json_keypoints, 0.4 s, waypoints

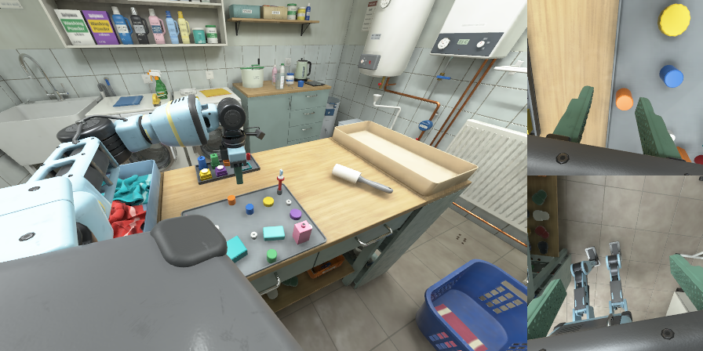R 388 -191 343, 0 0 -100, 0 -100 0, 110. L 432 465 104, 1 0 -100, -47 -88 0, 46. Base. Head 47 38. Camera 177 63 471, 53 58 -62, 73 -68 0
{"right": {"points": [387.6, -190.8, 463.1, 387.5, -125.9, 343.0, 387.6, -255.9, 343.1]}, "left": {"points": [431.4, 464.8, 224.5, 416.9, 435.8, 104.4, 447.4, 493.8, 104.6]}, "base": [0.0, 0.0, 0.000], "head": [0.824, 0.665]}

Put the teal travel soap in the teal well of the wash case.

{"right": {"points": [387.8, -191.1, 463.0, 387.7, -126.1, 342.9, 387.8, -256.1, 343.0]}, "left": {"points": [410.6, 305.6, 188.2, 391.1, 277.4, 68.6, 429.7, 330.4, 67.8]}}
